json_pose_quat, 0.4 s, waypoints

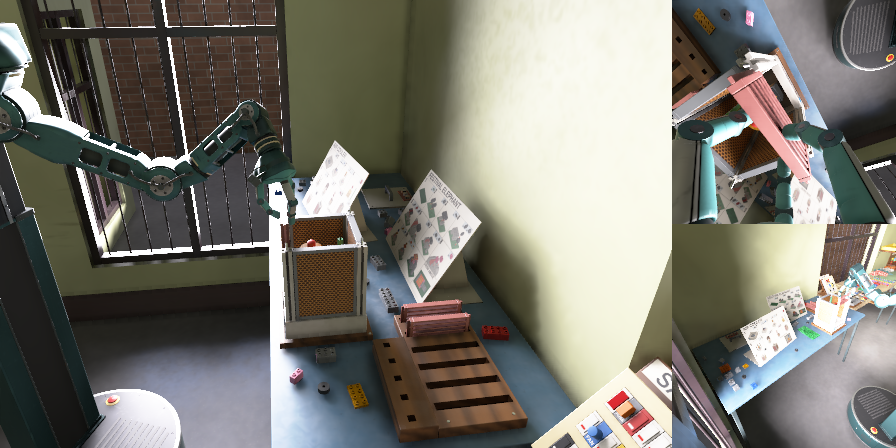R 624 174 1084, 7 1 -100, -78 63 -5, 51, tips 0 -47 153, 6 3 150, -41 24 152. Base. Camera 1001 -794 1565, -21 87 -44, 97 23 -1
{"arm": {"position": [0.624, 0.174, 1.084], "rotation": [0.035, -0.431, 0.902, -0.013], "gripper": 0.051, "thumb": [0.000, -0.047, 0.153], "index": [0.006, 0.003, 0.150], "middle": [-0.041, 0.024, 0.152]}, "base": [0.000, 0.000, 0.000]}

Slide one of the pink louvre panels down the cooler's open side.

{"arm": {"position": [0.624, 0.174, 1.024], "gripper": 0.036, "thumb": [0.000, -0.046, 0.152], "index": [-0.002, -0.001, 0.144], "middle": [-0.040, 0.023, 0.152]}}
